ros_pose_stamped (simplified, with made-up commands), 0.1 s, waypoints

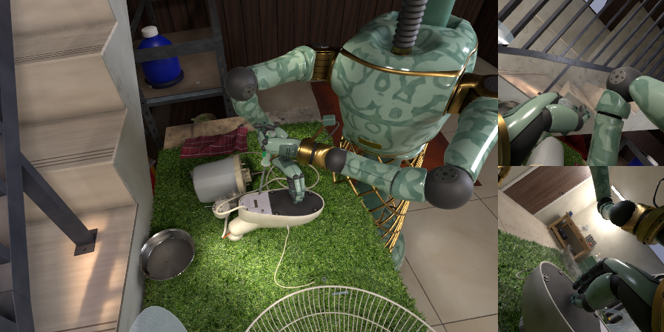R 286 -112 101, 36 35 -86, 37 79 48, 6, tips 12 31 103, 18 50 105, 4 50 105. L 279 -220 294, -40 -91 4, -91 40 -9, 0, tips 30 -57 88, 15 -31 53, 5 -31 50. Camera 730 144 740, -52 -48 -71, -60 79 -10
right_pose: {position: {x: 0.2862, y: -0.1121, z: 0.1005}, orientation: {x: 0.231, y: 0.937, z: 0.223, w: 0.140}}
right_gripper: {position: 0.0057}
right_thumb: {thumb_x: 0.0122, thumb_y: 0.0315, thumb_z: 0.1035}
right_index: {index_x: 0.0177, index_y: 0.0495, index_z: 0.1051}
right_middle: {middle_x: 0.0036, middle_y: 0.0499, middle_z: 0.1052}
left_pose: {position: {x: 0.2794, y: -0.2198, z: 0.2936}, orientation: {x: 0.353, y: -0.597, z: 0.420, w: 0.585}}
left_gripper: {position: 0.0000}
left_thumb: {thumb_x: 0.0299, thumb_y: -0.0570, thumb_z: 0.0877}
left_index: {index_x: 0.0154, index_y: -0.0311, index_z: 0.0526}
left_middle: {middle_x: 0.0046, middle_y: -0.0313, middle_z: 0.0504}

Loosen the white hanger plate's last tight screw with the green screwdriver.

right_pose: {position: {x: 0.2870, y: -0.1127, z: 0.0951}, orientation: {x: 0.230, y: 0.938, z: 0.221, w: 0.138}}
right_gripper: {position: 0.0283}
right_thumb: {thumb_x: 0.0132, thumb_y: 0.0085, thumb_z: 0.1065}
right_index: {index_x: 0.0177, index_y: 0.0487, index_z: 0.1050}
right_middle: {middle_x: 0.0036, middle_y: 0.0492, middle_z: 0.1052}
left_pose: {position: {x: 0.2856, y: -0.2239, z: 0.2904}, orientation: {x: 0.395, y: -0.554, z: 0.460, w: 0.570}}
left_thumb: {thumb_x: 0.0281, thumb_y: -0.0612, thumb_z: 0.0849}
left_index: {index_x: 0.0163, index_y: -0.0349, index_z: 0.0498}
left_middle: {middle_x: 0.0046, middle_y: -0.0340, middle_z: 0.0471}
